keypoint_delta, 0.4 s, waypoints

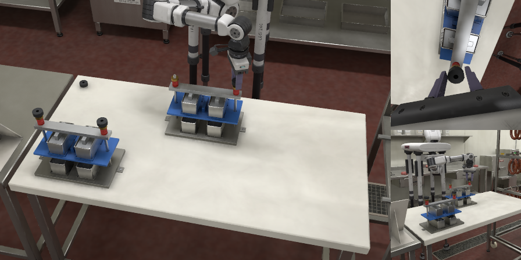R 138 1107 1402, 0 100 0, -20 0 98, 43. Base. Camera 2140, -1 69 72, 100 1 0

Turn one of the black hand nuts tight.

R501500501542500533454499464 B500500500
